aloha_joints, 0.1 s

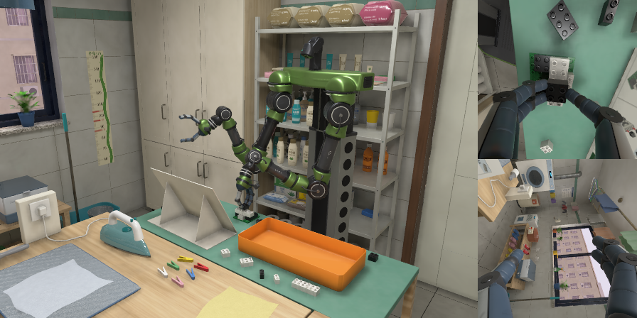R joints 14 17 139 0 -106 0, 608 -355 405, 97 -25 0, 0 0 100, 106, tips 0 -63 146, 12 61 147, -12 61 147. L joints -35 6 115 -29 -95 -136, 460 9 77, -3 -3 -100, 95 30 -3, 25, tips 0 20 144, 12 -22 146, -12 -22 146. Torso joints 562. Base. Camera 1414 1477 840, -51 -81 -29, -85 53 0
[-0.619, 0.109, 2.014, -0.507, -1.658, -2.379, 0.20, 0.000, 0.020, 0.144, 0.012, -0.022, 0.146, -0.012, -0.022, 0.146, 0.248, 0.300, 2.430, 0.000, -1.852, -0.001, 0.84, 0.000, -0.063, 0.146, 0.012, 0.061, 0.147, -0.012, 0.061, 0.147, 0.562, 0.000, 0.000, 0.000]

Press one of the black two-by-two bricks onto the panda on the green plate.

[-0.607, 0.118, 1.996, -0.482, -1.666, -2.384, 0.08, 0.000, -0.008, 0.131, 0.012, 0.006, 0.134, -0.012, 0.005, 0.134, 0.249, 0.300, 2.431, 0.000, -1.852, -0.001, 0.84, 0.000, -0.063, 0.146, 0.012, 0.061, 0.147, -0.012, 0.061, 0.147, 0.562, 0.000, 0.000, 0.000]
